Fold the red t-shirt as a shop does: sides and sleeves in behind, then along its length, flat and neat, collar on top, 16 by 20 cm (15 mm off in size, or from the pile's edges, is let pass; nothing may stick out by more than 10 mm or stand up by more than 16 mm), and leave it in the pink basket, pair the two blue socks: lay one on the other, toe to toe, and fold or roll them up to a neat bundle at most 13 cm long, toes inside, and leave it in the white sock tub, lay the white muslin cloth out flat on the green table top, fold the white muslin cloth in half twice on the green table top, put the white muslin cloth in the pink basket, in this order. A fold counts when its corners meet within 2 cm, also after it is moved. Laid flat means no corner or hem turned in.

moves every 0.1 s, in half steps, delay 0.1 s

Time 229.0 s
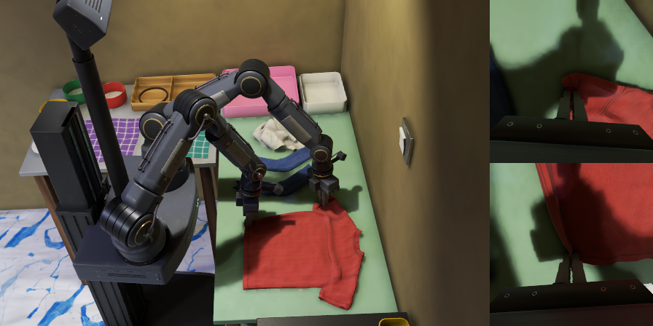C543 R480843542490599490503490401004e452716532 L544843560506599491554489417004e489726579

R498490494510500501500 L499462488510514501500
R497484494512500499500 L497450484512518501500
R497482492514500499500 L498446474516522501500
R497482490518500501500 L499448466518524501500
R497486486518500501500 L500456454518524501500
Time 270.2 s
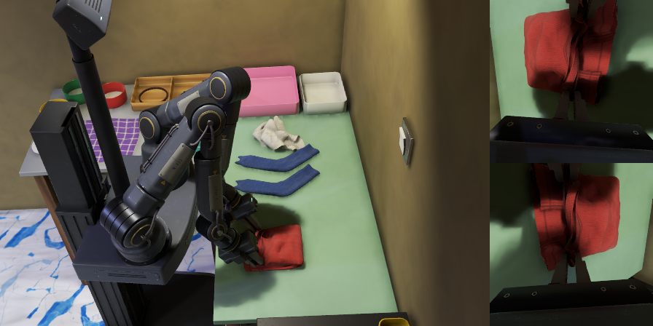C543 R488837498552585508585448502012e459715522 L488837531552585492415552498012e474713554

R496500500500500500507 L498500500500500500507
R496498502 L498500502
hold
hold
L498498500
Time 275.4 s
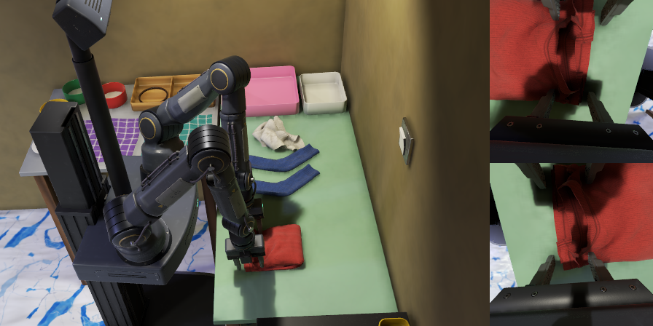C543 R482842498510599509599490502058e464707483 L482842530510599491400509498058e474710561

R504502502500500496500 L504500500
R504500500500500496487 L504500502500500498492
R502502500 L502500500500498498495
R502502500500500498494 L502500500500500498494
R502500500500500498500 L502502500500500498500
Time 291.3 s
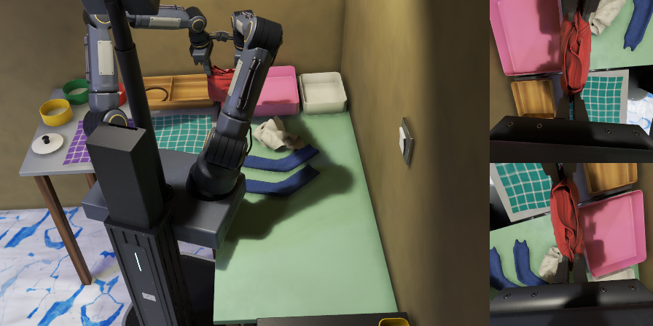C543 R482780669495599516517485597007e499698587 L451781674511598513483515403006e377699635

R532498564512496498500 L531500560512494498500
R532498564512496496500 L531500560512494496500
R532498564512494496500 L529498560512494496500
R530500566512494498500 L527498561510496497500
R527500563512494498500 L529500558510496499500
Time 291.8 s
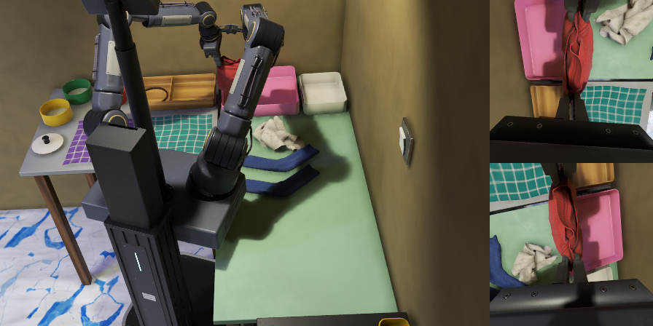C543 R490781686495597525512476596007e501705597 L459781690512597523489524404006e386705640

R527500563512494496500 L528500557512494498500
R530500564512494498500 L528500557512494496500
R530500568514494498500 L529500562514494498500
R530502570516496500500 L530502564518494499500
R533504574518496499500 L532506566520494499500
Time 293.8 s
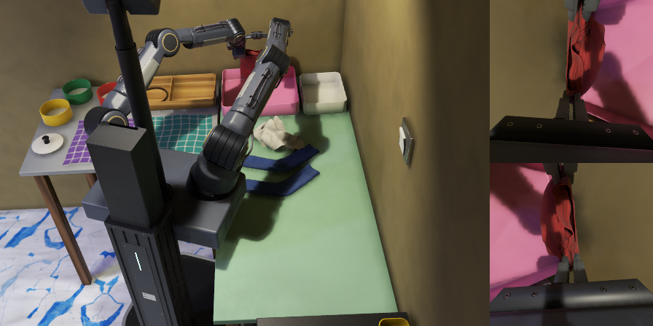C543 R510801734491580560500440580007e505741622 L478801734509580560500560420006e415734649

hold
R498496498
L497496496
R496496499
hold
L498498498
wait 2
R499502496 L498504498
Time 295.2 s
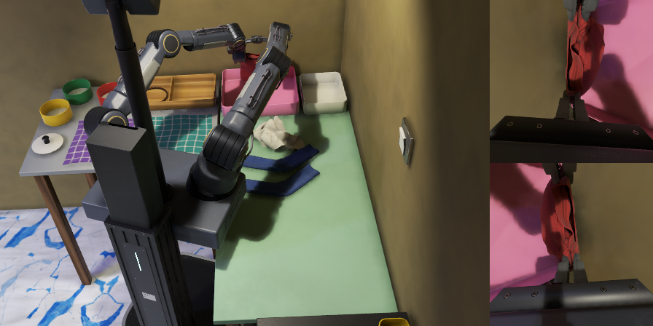C543 R510807734491580560500440580007e506743622 L478807734509579560500560420006e415736650

R499536478498500500500 L497536480e503512506
R500534470496500499500 L498534472498500500500e504504499
R497532466496500499500 L499534466496500501500e504502497
R497532468496500499500 L499532466496500499500e506502499
R499532468496500501500 L497532466494500499500e506500497
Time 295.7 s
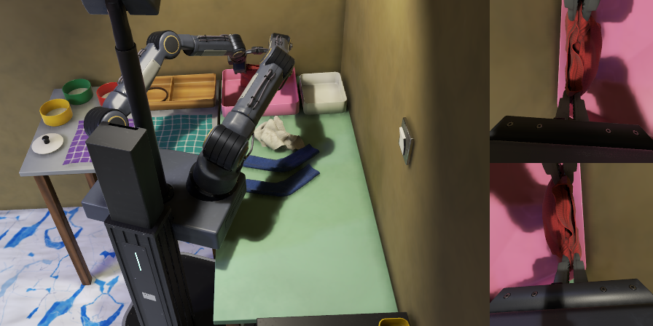C543 R510817727492582557500443582007e509742619 L478817727509581558500558418006e416737650

R497530466496500501500 L497530466e508500497
R497530464496500501500 L499530466494500501500
R499528464496498499500 L499530464
R499528464494498499500 L499530464494500501500
R497528464494500501500 L499528464494500499500
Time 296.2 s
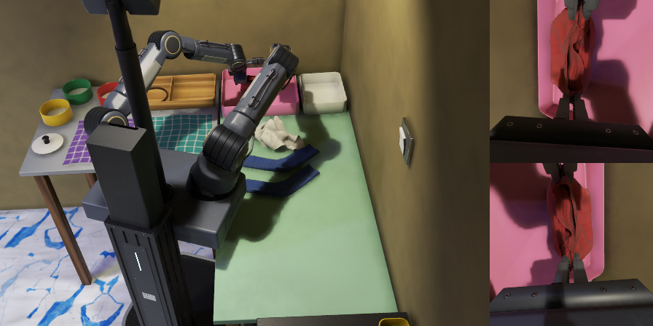C543 R510825718492584554500446584007e512740617 L478825718508584554500554416006e417736648

R497528464494500501500 L497528464494500499500
R499528464494500499500 L497528462494500499500
R498526462494500499500 L498526462494500501500
R498526460494500499500 L498526462494500501500
R498524462492500501500 L498524462494500501500
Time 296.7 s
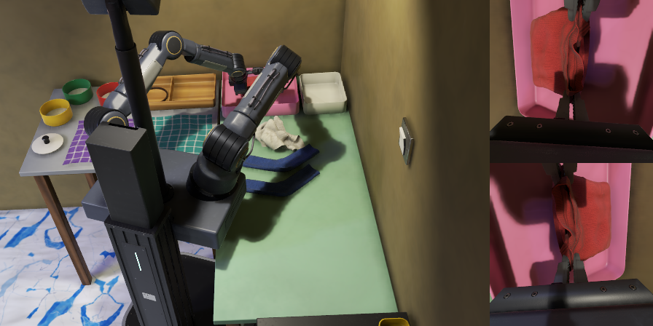C543 R510832709492587549500451587007e514738615 L478833709508587549500549413006e419735647

R499522464492500501500 L499520464492500499500
R498516470492500499500 L497516468492500499500
R499512476 L497514476494498499500
R496506484 L498508484
R499502490498500500500 L499502492498500500500
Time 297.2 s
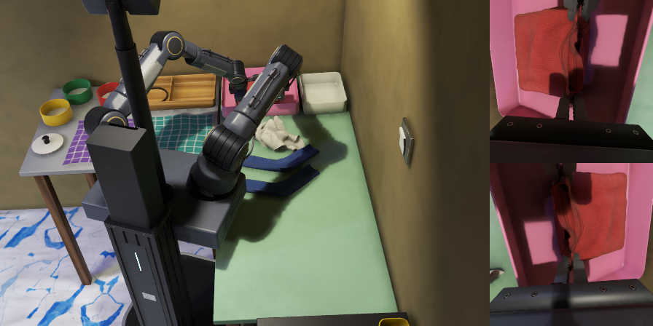C543 R510837702492589545500455589007e515737613 L478837702508589544500544410006e419735647

hold
hold
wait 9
R498498498500500500505 L498500498500500498510
R498500498498498500507 L497500496498500498508
R498500498496498501500
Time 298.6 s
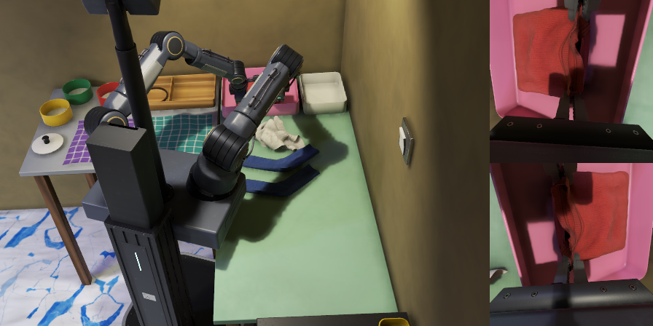C543 R510837702491590544501456590007e515737613 L478837702509590544500544410006e419735647

R498498498496500499509 L497498496496500501515
R497498496
R497498496498500498500 L498500498496500499500
L500500498
hold
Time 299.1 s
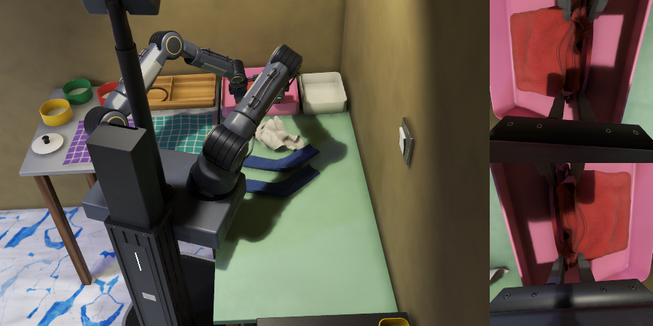C543 R510837702492591541500459591021e514737614 L478837702509591541500541409021e418736648

hold
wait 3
R499498494496500501500 L497498494496500501500
R499498490490500501500 L496498488492500501500
R500498486486500500500 L496498484486500500500
R500498484482498501500 L497498482482500501500
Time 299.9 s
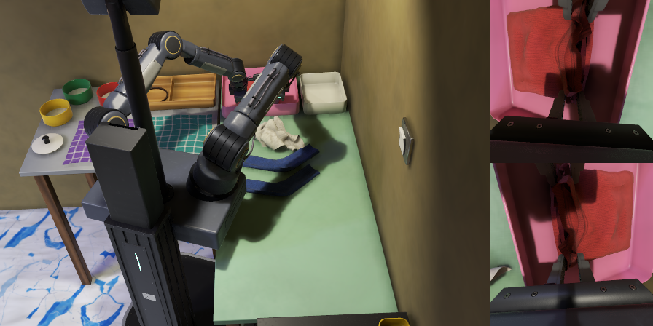C543 R510837700491593537500463593021e514737615 L478838701509592537500537407021e416737650

R499500480478500501500 L497498480480500499500
R501498478478500499497 L497498476478500499500
R501498476478500499496 L496498474478500499500
R501496476478500499509 L496496474478500501500
R499496478478500499500 L497496478480500501500
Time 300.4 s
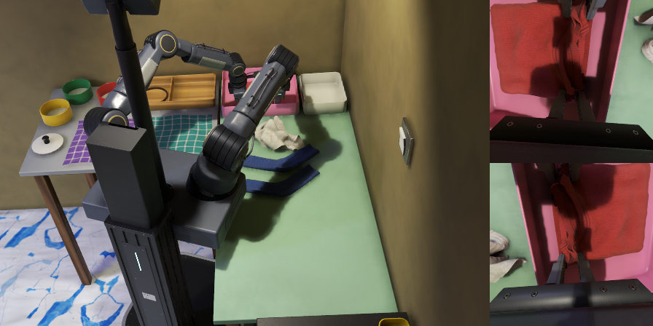C543 R510837695491598519500481598017e511739617 L477837695509598519500519402021e412740654

R500490484482500501500 L498490484484500500500
R499480490 L499482490490500499500
R499470496 L497470496
R498462498 L498462498
R498458498 L500458498
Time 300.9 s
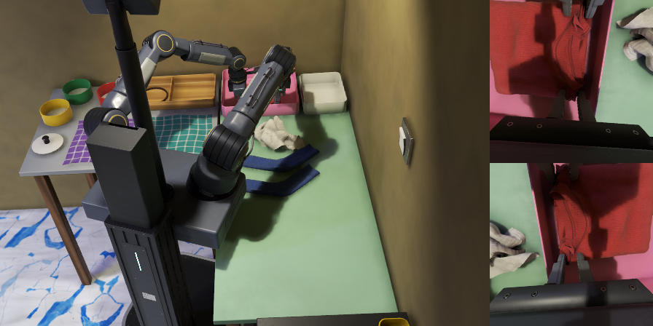C543 R511833693491599509500491600020e510738618 L477833693508599509500509400021e410739654

R498460498502500500500 L498460498504500499500
R500462500506500499505 L496462499506500499504
R500466502508500499500 L496464501508500501500
R503464504508500499500 L496464503508500501506
R503464506508500501500 L495464505508500501500
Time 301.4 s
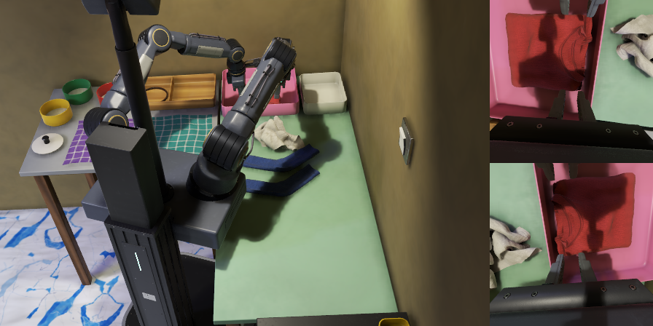C543 R511823693491599513500487599025e510732614 L477823693508599513500513401021e408732652

R503464508508500501504 L493464509508500499500
R503466508508500499500 L493468509508500499500
R503468508506500499500 L493468509506500501503e492488497
R501474506506500499500 L495474505506500501500e494494501
R503482504 L495482505e496496499
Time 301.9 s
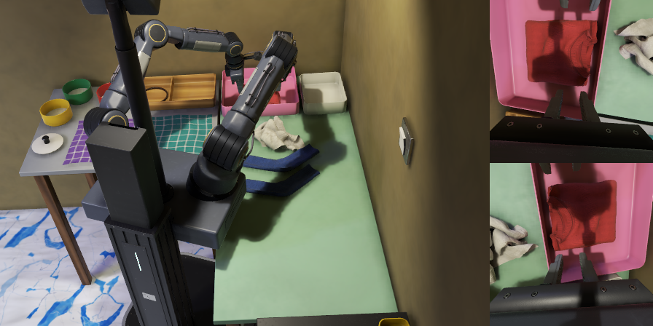C543 R512815695491598519500481598029e511727612 L476815695508598519500519402030e406727650

R500490500 L496490503e500498498
Le500502500
hold
R498500498
hold
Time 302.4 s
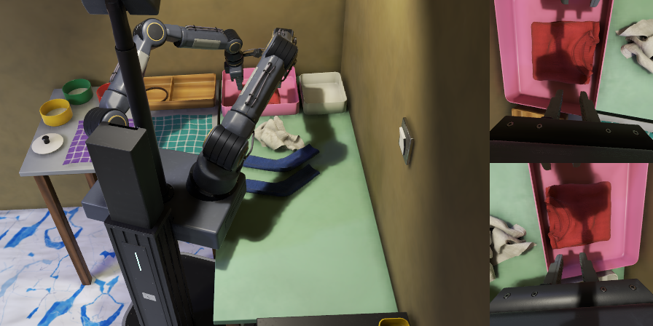C543 R512814696491598520500480598029e511727611 L475813696508597521500521402030e406726650

hold
hold
R500500498
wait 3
R497504505500500500509 L499504504498500500508
R497512510496500501525 L499512510496500501524
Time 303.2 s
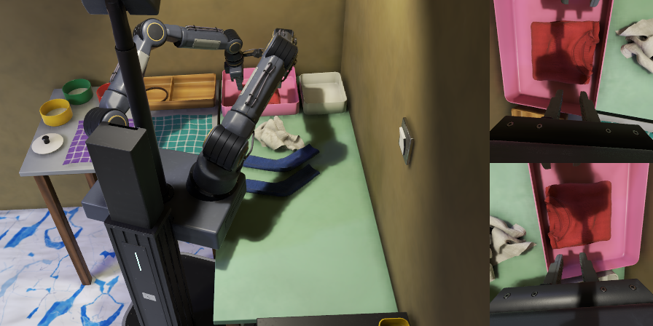C543 R512814696491598520500480598029e511728612 L475814696508598520500520402030e406727650

R496520517494500499500 L501522518494500501500
R497526519492500497540 L499528524490500501540
R497530519489500495540 L499534522488500502529
R496536517489500495540 L501538520488498504529
R497538510490502497533 L500538514490500503500
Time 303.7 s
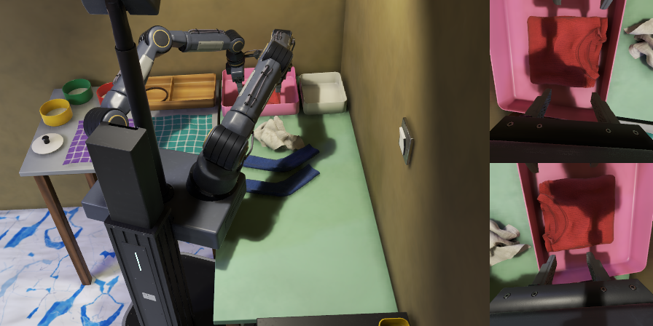C543 R512822701493599512499488599068e506739620 L476822702506599512500512401085e410739654

R501538504492502497500 L499538506492500501500
R498540500 L498540502494500501500
R498540500 L500542500
R498540498 L500540498
R500536498 L497536496
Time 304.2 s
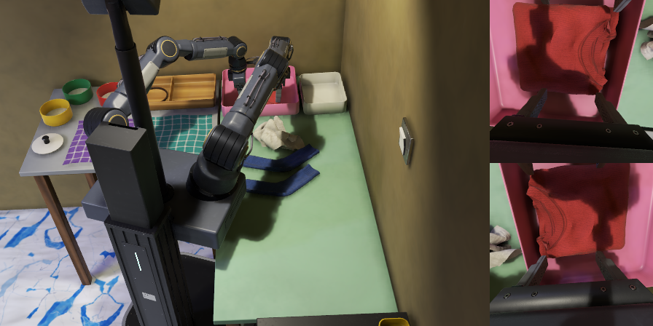C543 R512832702494600508500492600086e504748624 L476833703505600507500507400086e413748655

R497530496 L497528496
R499522496 L497524496
L498512498
hold
R498498498
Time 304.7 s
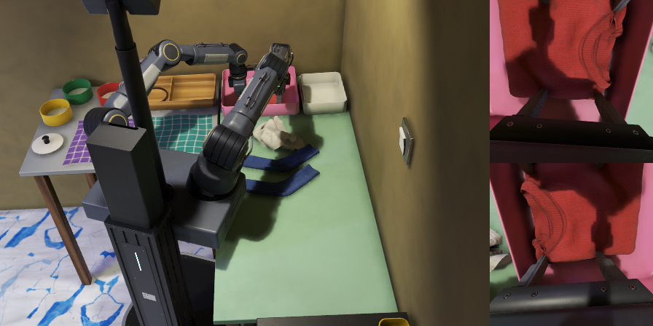C543 R512837702494600508500492600086e504750625 L476838703505600507500507400086e413751656

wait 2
L498500498
R498502498 L498504498
R500506498 L498506498
R500508498 L500506498
R499506496 L500506498
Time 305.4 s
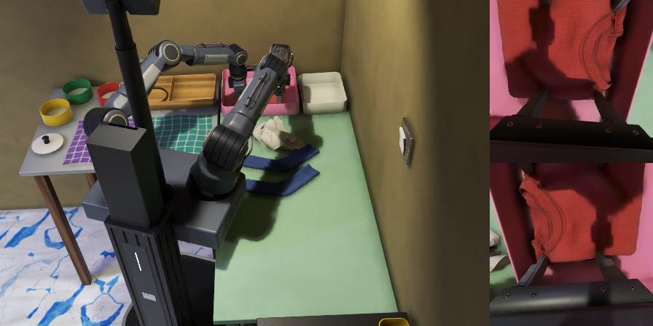C543 R512839702494600508500492600086e504751625 L476839703505600507500507400086e413751656

R497506496 L498506498
L498504498
hold
hold
R498500498
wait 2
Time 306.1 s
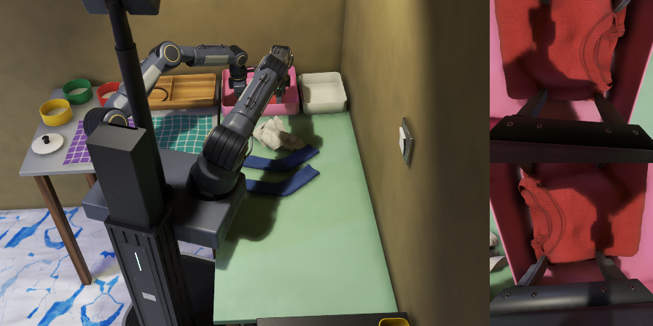C543 R512840702494600508500492600086e504752625 L476840703505600507500507400086e414752656

R498500498
L498502498
hold
R500502498 L498500498
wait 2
R498500500498500498500 L498500500500500500504
R498502502496500499508 L498500502500498500508
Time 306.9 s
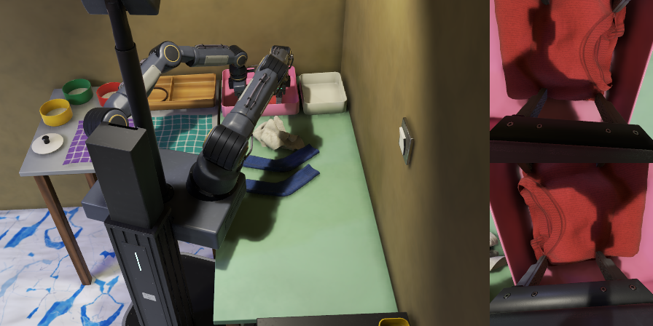C543 R512840702494600508500492600086e504753625 L476840703505600507500507400086e414752656

L499500504
R498500502498500500512 L499500504500500500512
R499500504 L498500502
R499500504500500500513 L496500503500500500504
R499498504 L497500505
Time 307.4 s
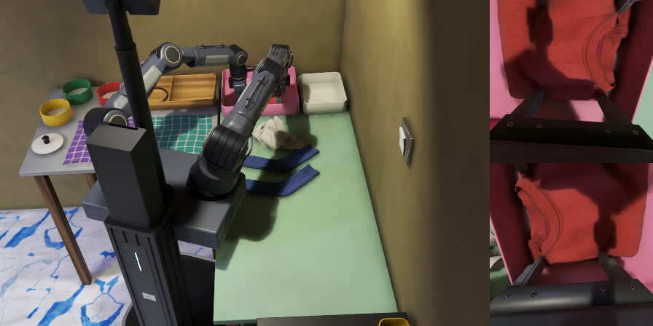C543 R512840703494600505500495600101e502757627 L476840704505600507500507400101e414754656

hold
hold
R498500500 L498500500
hold
hold
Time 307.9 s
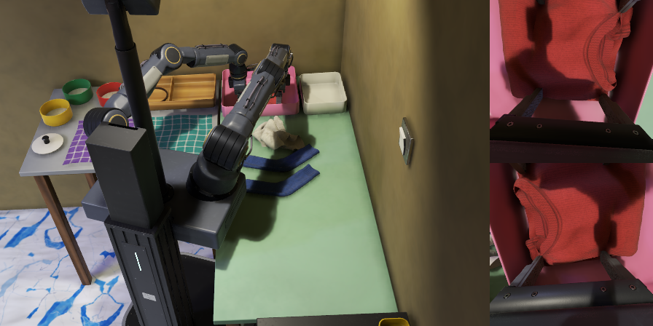C543 R512840704494600505500495600102e501758627 L476840705505600506500506400102e414754656

hold
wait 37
R498494498 L500494498
R498488498 L500488498
R498482498 L498482498
R498480498 L498480498
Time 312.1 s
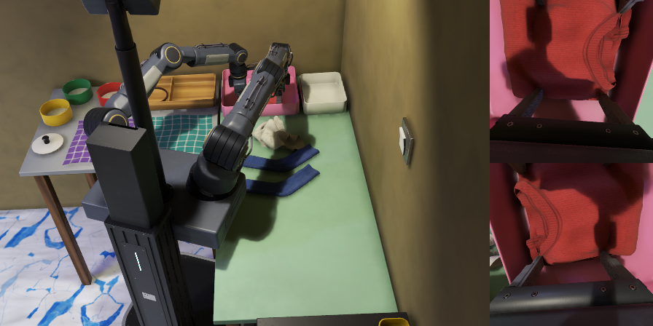C543 R512839704494600505500495600102e501756627 L476838705505600506500506400102e414753656

R497480496 L498480498
R499482496500498498490 L499482496500502500490
R501486490501490496500 L497488490502510502500
R500490484503480495490 L494494485503518504480
R501494482503476495500 L493496483505522503500
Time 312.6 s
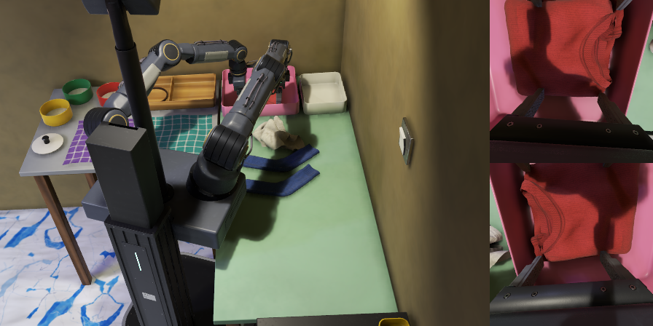C543 R512835703496600506493494600099e503751626 L476835703504600507494507400082e413749656

R502496484501478496483 L494498485505520503500
R501504490501486496500 L495504491503512504500
R499508496 L497510496
R498514498 L500516498
R498518498 L498518498
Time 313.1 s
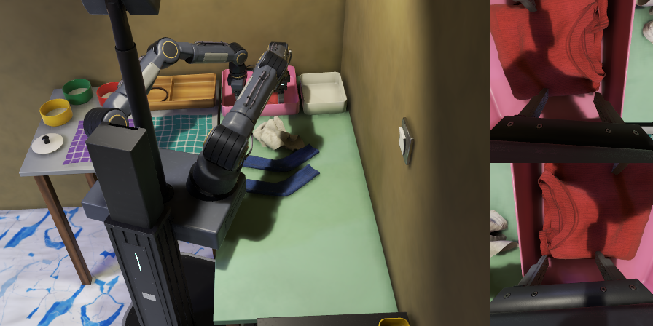C543 R512837701498600507482493598082e504749625 L475837702503600509485509402082e413749655

R499518496 L498518498
R500514498 L498514498
R500508498
hold
L498500498
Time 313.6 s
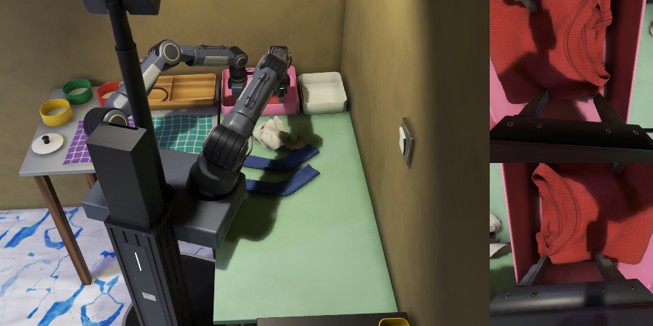C543 R512840701498600507483493598082e504751625 L475840702503600509485509402082e414750656

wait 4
R498500498 L500500498
R498502498 L500502498
R498504498 L498504498
L498504498
R497502496 L498504498
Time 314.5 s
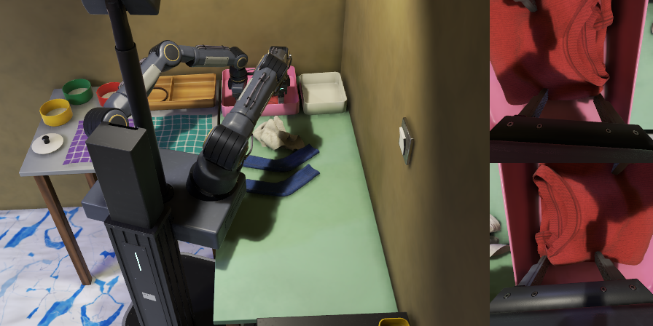C543 R512841701498600507483493598082e504751625 L475841702503600509485509402082e414751656

hold
R500502498
hold
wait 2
R497502496498500502500 L498504498498500500500
R498502498498500502504 L498504498496500501504
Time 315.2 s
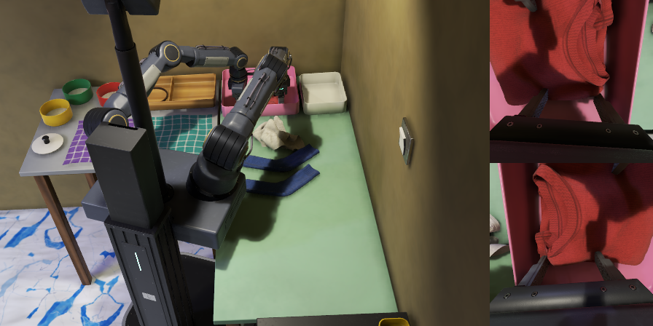C543 R512841701498600507483493598082e504752625 L475841702503600508485509402082e414752656

L498504500496500501500
R498502500498500500508 L498504502498500500508
R496502503 L499502504
R496502503500500500504 L499502504500500500505
R496500503500500500500 L499502504
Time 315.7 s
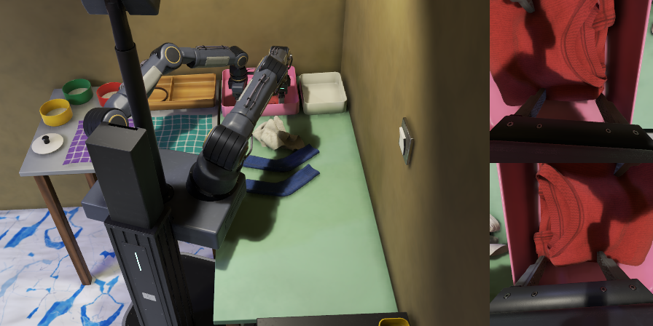C543 R512841702497600506483494598094e503754626 L475841703503600506485506401094e415754656

R496500503500500500504 L499502504500500500504
R497502505 L499502504
R496502503498500500504 L499502504500500500504
R496500503
R496500503 L498502502
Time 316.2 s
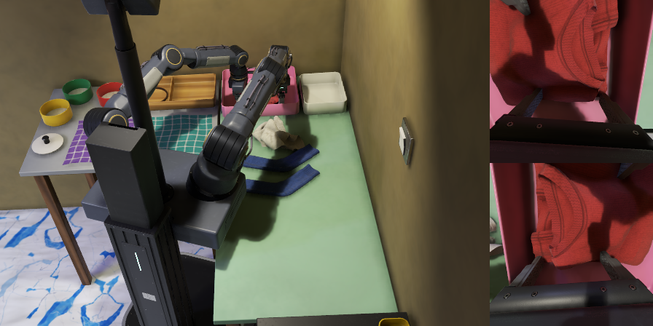C543 R512841703496600505483495598102e502756627 L476841704503600505485506401102e415756656

L496502503
hold
hold
hold
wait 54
R497488496 L498490498
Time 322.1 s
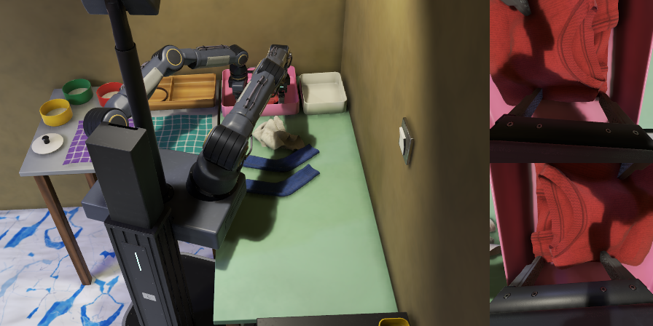C543 R512841703496600505483495598102e502757627 L476841704503600505485506401102e415756656

R497474496 L498476498
R497458496 L500460498500500500500
R496450499502500500490 L500450500502500500490
R495448507512506502481 L501448510512494498480
R493448519525512504460 L501448522523488495460
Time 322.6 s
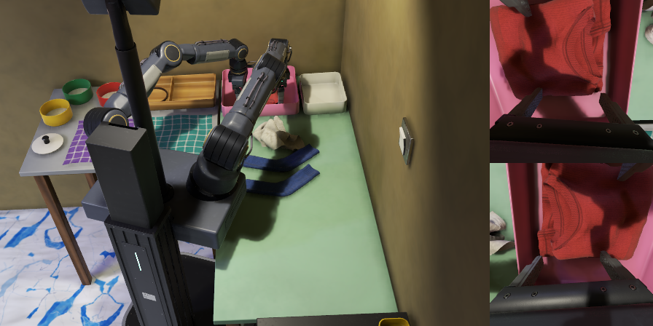C543 R511832704496600508484492598102e503749625 L476832705503600508486509401102e414749655

R493450537533516507500 L503452538529486492500
R487456552533518507460 L505456552531486489460
R489470560533516507470 L506470558531488491465
R488486558533512505468 L504484556529490494464
R494498555531506504500 L502498554528494496500
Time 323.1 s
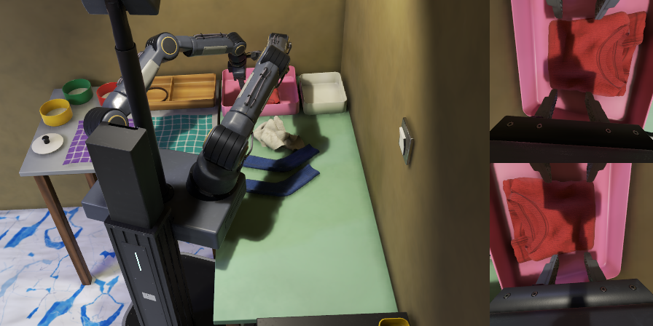C543 R509823717494593537499463593030e506742621 L478823718508594534498535406035e414741653

R494504555529502502483 L502504554526498498478
R494512555526500500500 L501512550524500499500
R495516549524500499495 L500516544522500499494
R496518539518500499500 L497518537518500499500
R498514529514500500500 L498516527514500500500
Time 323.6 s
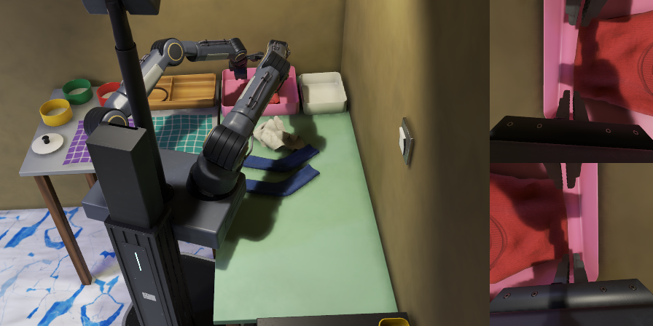C543 R508826730493583556500444583007e505750624 L478826731508585552500553415005e418747652

R498508516 L496510515
R499502504504500499500 L499502504504500499500
hold
L497498496
R498498498
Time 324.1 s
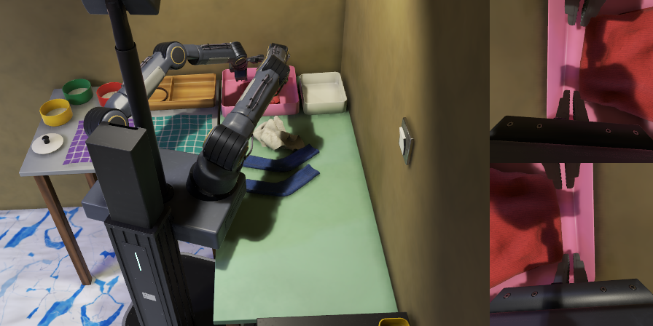C543 R509828733493581559500441581007e505752625 L478828733508583556500556417005e419749652

R498500498 L498500498
R496504499 L498504498
R498512498 L496512501
R498520500 L494520503
R496526503 L495526505
R496528503 L497528505
